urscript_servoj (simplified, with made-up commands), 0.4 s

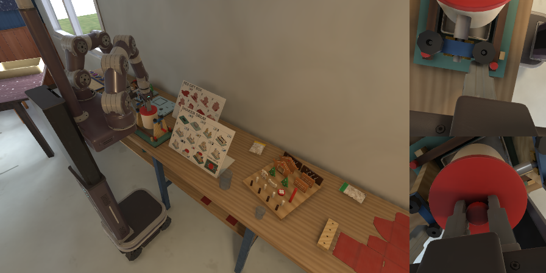R joints -39 34 32 89 1 26 52, 366 58 211, -2 0 -100, -26 -97 0, 26. L joints 16 21 61 90 58 28 -163, 340 179 166, -1 -42 -91, -100 0 1, 0. Torso joints 924. Base. Camera -293 -1010 993, 57 49 -65, 65 -76 0
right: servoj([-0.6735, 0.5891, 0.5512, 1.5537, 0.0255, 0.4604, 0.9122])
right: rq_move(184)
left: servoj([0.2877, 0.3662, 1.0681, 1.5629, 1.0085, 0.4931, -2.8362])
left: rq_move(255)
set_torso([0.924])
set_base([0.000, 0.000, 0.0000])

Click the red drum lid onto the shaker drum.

right: servoj([-0.6730, 0.6115, 0.5552, 1.5398, 0.0369, 0.4513, 0.9018])
right: rq_move(210)
left: servoj([0.2882, 0.3691, 1.0642, 1.5627, 1.0049, 0.4981, -2.8324])
set_base([0.000, 0.000, 0.0001])
